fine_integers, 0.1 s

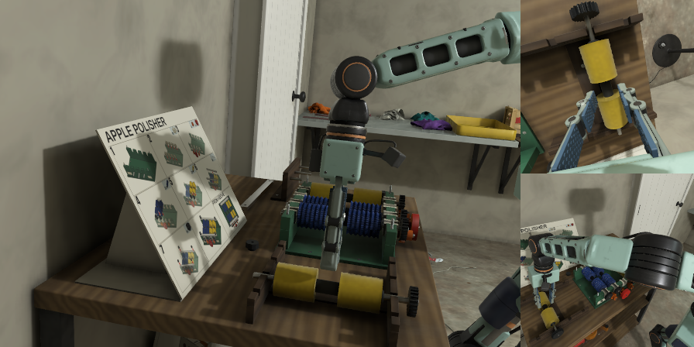R 547 415 91, 2 17 -98, 9 98 18, 40. Base. Camera 571 1194 400, 12 -96 -23, -99 -14 7
54668,41480,9142,1394,31126,2752,3999,0,0,0

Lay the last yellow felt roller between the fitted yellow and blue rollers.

54640,41618,7842,1400,31120,2762,3999,-5,-12,1
